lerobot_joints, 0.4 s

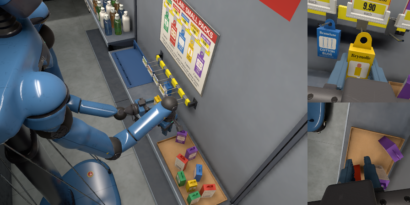R joints -14 20 93 0 -111 -100, 539 -102 962, 3 1 -100, 91 41 3, 22. L joints -24 -7 85 65 27 -62, 571 100 955, 100 1 0, 1 -100 1, 41. Torso joints 760. Base. Camera 177 -697 1988, 28 59 -76, 93 -38 4
{"right_j1.pos": -14.0, "right_j2.pos": 20.1, "right_j3.pos": 92.8, "right_j4.pos": -0.1, "right_j5.pos": -111.0, "right_j6.pos": -100.3, "right_grip.pos": 23, "left_j1.pos": -23.7, "left_j2.pos": -7.4, "left_j3.pos": 85.1, "left_j4.pos": 64.9, "left_j5.pos": 27.2, "left_j6.pos": -61.8, "left_grip.pos": 43, "t1.pos": 759.8, "forward.pos": 0.0, "left.pos": 0.0, "turn_left.pos": 0.0}

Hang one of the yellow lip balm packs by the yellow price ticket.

{"right_j1.pos": -13.0, "right_j2.pos": 31.5, "right_j3.pos": 72.7, "right_j4.pos": -0.7, "right_j5.pos": -103.2, "right_j6.pos": -117.2, "right_grip.pos": 23, "left_j1.pos": -23.7, "left_j2.pos": -7.4, "left_j3.pos": 85.1, "left_j4.pos": 64.9, "left_j5.pos": 27.2, "left_j6.pos": -61.7, "left_grip.pos": 39, "t1.pos": 759.9, "forward.pos": 0.0, "left.pos": -0.1, "turn_left.pos": 0.0}
